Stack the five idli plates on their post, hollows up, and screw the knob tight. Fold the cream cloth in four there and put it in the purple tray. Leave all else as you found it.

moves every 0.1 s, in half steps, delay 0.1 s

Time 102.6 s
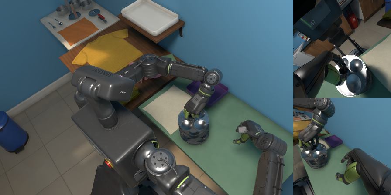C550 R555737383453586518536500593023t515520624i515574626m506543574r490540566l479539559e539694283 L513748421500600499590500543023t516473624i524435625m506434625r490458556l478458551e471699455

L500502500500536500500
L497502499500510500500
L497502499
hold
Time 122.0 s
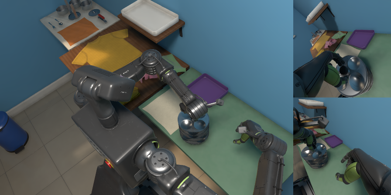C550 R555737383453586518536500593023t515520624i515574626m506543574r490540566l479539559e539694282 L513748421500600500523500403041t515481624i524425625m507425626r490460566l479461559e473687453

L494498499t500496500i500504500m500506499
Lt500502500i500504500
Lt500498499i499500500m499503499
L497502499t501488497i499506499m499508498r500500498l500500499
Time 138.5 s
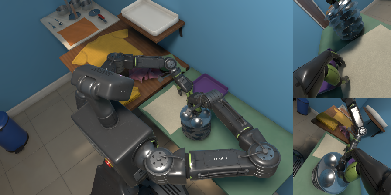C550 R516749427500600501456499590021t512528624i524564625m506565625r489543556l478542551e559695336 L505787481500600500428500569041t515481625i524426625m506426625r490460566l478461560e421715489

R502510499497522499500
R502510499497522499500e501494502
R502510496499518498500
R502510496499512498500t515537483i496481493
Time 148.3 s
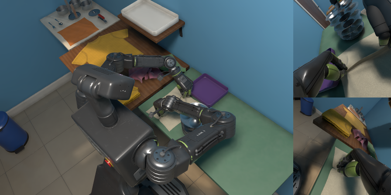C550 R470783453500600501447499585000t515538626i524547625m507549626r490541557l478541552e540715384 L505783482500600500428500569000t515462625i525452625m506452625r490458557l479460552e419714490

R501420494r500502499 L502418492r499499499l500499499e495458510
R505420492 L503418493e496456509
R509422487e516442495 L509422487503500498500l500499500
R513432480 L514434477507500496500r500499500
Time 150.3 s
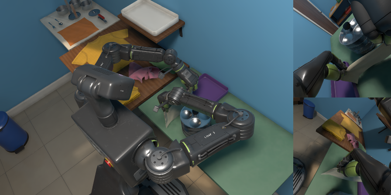C550 R479759441499600500446500584000t515538626i524547625m507549626r490543556l478542551e551698372 L515759470512598513428500569000t515462625i525452625m506452625r490457556l478458551e420700492

hold
hold
hold
hold
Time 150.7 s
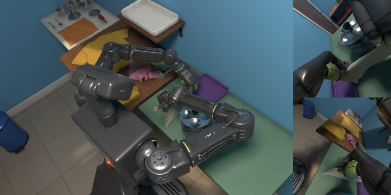C550 R479759441499600500446500584000t515538626i524547625m507549626r490543556l478542551e551698372 L515759470512598513428500569000t515462625i525452625m506452625r490457556l478458551e420700492

hold
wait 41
R493514507 L493516507
R485530517 L485532517
R479536523 L478538525
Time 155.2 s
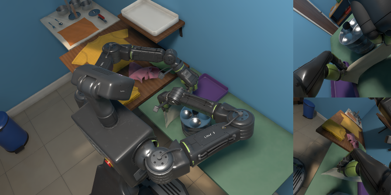C550 R478762443499600500446500584000t515538626i524547625m507549626r490543556l478542551e549701374 L514762471512598513428500569000t515462625i525452625m506452625r490457556l478458551e418703492

R475536528 L474536530e479518501
R471534533 L469534534e475514502
R467532535499502498500 L466532536499500498500e472518501
R467530537496502498500 L465532538495500496500e467526500
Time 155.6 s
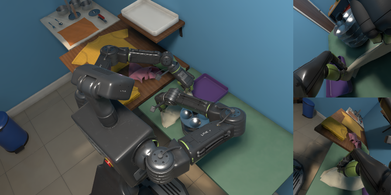C550 R473770450500600499446500584000t515538626i524547625m507549626r490543556l478542551e543707382 L508770479512598513428500569000t515462625i525452625m506452625r490457556l478458551e412706492

R467532537492500495500 L467532537492500491500e463532497
R470530535487500491500 L469530534487500487500
R473528531485500488500 L474526530485500484500
R473528531485500488500 L475526528485500484500
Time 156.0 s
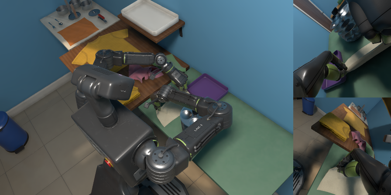C550 R466777458505600491447510584000t515539626i524547625m507549626r490543556l478542551e532709394 L501777487520598505428511568000t515462625i525452625m506452625r490457556l478458551e404714491

R473526531484500489500e437526542 L475524528485500484500
R474526530484500489500e432542535 L475524528485500484500
R473526529485500491500e431544529 L475526528486500485500
R477526527489500493500e435538524 L478526525490500488500
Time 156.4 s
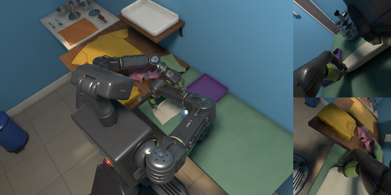C550 R460784465513597478449525582000t515539626i525547625m507549626r490543556l478542551e517716402 L495783493532595494430527566000t515462625i524452625m506452625r490457556l478458551e399722488

R481524522494498494500t505541478i493483491m497482488e444534516 L482524521493500493500t505461479i493517491m498517489
R489512509498498497500t503528486i496492496m499492493r499499502l501499501e467524507 L490512511t504473487i496508496m499508494r500501502l500501501
Rt501502497i500510501m500511499r500499504l501499503e487518499 L498500501499502498500t501498497i501490501m500489499r500501503l501501503
R501496497t500481499i500522501m500523500r500498508l501498507 Lt500516500i500476501m500477501r500502508l501502507
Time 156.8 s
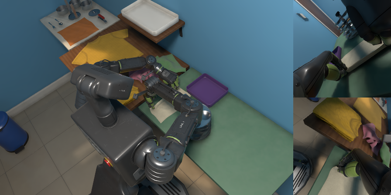C550 R457788469516595473449531580000t515540625i524549625m508550625r490543557l478541551e510721404 L492788498536593490432534565000t515462625i524451625m507451625r490457557l478459552e400725487

Rt500477499i500522500m499522500r500499505l500499505 L500496496t500521500i502475500m499480500r500502507l501502506
Ri499518499m499518500 Li500481499m500482501
Rt500492500i499509499m499507500r500500502l500500502 Lt500509500i499493499m500492500r500501503l500501502
Ri500504500 Lt500502500m500496500l500500502
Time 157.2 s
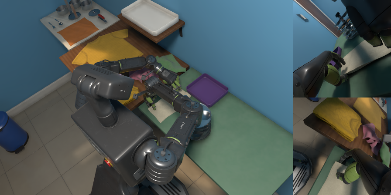C550 R457788469516595473449531580039t515519624i524572625m507574625r490541563l478540557e510722404 L492787497537592489432534565039t515480624i525426625m506427625r490460564l479461558e400725487

Rm500499501r500500502
R501494497r500500502l500500501 L499494498501498502500
R498476501r500499501e497500502 L492478495501496502500
R497454499r500499501e501502497 L486464492499492503500
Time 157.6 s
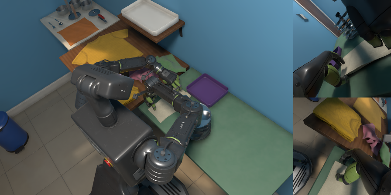C550 R457787469516595473449531580041t515519624i524575625m506574626r490541565l478539559e510722404 L492787497536593490432534565041t515481624i524425625m506425625r490460566l478461560e398724488

R508440479507500503500l501500501e534494486 L486466481499482506500
R522434453510500505500 L491476468497472507500
R534436434511498507500 L497484462496466509500
R537438427511498507500 L499486461495464510500
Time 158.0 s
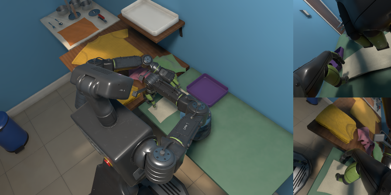C550 R459774463513597479448525582040t515519624i524575625m506574626r490540566l479539560e523720397 L489781493533594494421531552041t515481624i524425625m506425625r490460566l478461560e389718488

R537438427511498510500 L497490464495464510500
R534442429510498508500 L494492468496466509500e489456509
R528450440509498506500 L496494474497470507500e500452512
R523460450506498506500 L495496482497476507500e506458510
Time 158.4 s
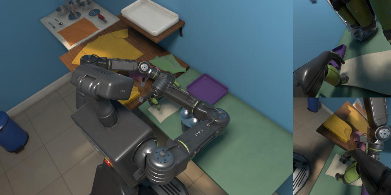C550 R467762448508599488445514583040t515519624i524575625m506574626r490540566l479539560e538717385 L489779486528596499408527529041t515481624i524425625m506425625r490460566l478461560e386709490

R520466457506500506500 L495498484497478507500e510466508
R522466456506500506500 L497498483497478507500e502484503
R524466452505498504500 L497498481497478507500e491512496
R526464451505498504500 L497498483497478507500e485534491
